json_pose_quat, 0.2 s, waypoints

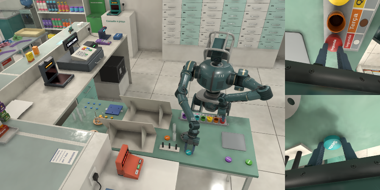R 667 -23 17, 38 -2 -92, 1 100 -1, 43. L 269 151 58, 0 19 -98, -100 -3 -1, 24. Base. Camera 1735 194 1335, -71 -38 -60, -43 90 -6
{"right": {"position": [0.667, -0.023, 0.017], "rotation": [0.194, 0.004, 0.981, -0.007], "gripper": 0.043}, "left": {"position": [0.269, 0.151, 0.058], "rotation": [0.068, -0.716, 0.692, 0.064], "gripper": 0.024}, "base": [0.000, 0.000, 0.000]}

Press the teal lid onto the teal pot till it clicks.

{"right": {"position": [0.667, -0.023, 0.016], "gripper": 0.030}, "left": {"position": [0.269, 0.152, 0.043], "rotation": [0.067, -0.716, 0.692, 0.064]}}
